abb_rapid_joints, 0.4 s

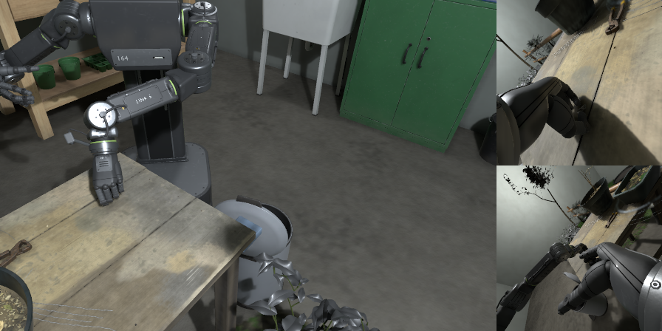R joints -12 55 32 126 -65 60 -120, 400 -250 881, -5 99 -9, 96 2 -29, 81, tips 13 -10 103, 18 89 104, 3 90 105, -11 90 102, -24 88 86. L joints 80 -3 -90 55 46 -70 72, 647 -68 678, 0 0 -100, -99 -10 0, 7, tips 14 -25 90, 15 -52 92, 5 -37 62, -8 -34 55, -18 -32 50. Torso joints 478. Camera 1313 146 1292, -77 15 -62, 16 99 5
T_ROB_R: MoveAbsJ [-12.4,54.8,31.7,125.8,-65.1,60.2,-119.8], vmax, fine, tool0;
T_ROB_R: g_MoveTo 80.6;
T_ROB_R: Set_thumb [12.5,-10.4,103.3];
T_ROB_R: Set_index [17.7,89.0,104.3];
T_ROB_R: Set_middle [3.3,89.6,105.3];
T_ROB_R: Set_ring [-10.5,89.9,102.2];
T_ROB_R: Set_little [-23.6,87.9,85.7];
T_ROB_L: MoveAbsJ [80.1,-2.5,-89.8,55.5,46.4,-70.4,72.2], vmax, fine, tool0;
T_ROB_L: g_MoveTo 6.6;
T_ROB_L: Set_thumb [14.2,-25.0,90.3];
T_ROB_L: Set_index [14.8,-51.8,91.6];
T_ROB_L: Set_middle [5.3,-36.6,62.3];
T_ROB_L: Set_ring [-8.1,-33.5,55.2];
T_ROB_L: Set_little [-17.7,-32.4,49.6];
Set_torso [478.3];

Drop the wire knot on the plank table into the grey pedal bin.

T_ROB_R: Set_thumb [12.5,-10.3,103.3];
T_ROB_R: Set_index [17.8,89.0,104.3];
T_ROB_R: Set_ring [-10.6,89.9,102.2];
T_ROB_L: MoveAbsJ [80.1,-2.5,-89.8,55.4,46.4,-70.4,72.2], vmax, fine, tool0;
T_ROB_L: g_MoveTo 0.5;
T_ROB_L: Set_thumb [14.2,-28.4,90.3];
T_ROB_L: Set_index [15.2,-43.9,91.6];
T_ROB_L: Set_middle [5.2,-36.8,62.8];
T_ROB_L: Set_ring [-8.1,-33.7,55.2];
T_ROB_L: Set_little [-17.4,-32.4,49.7];
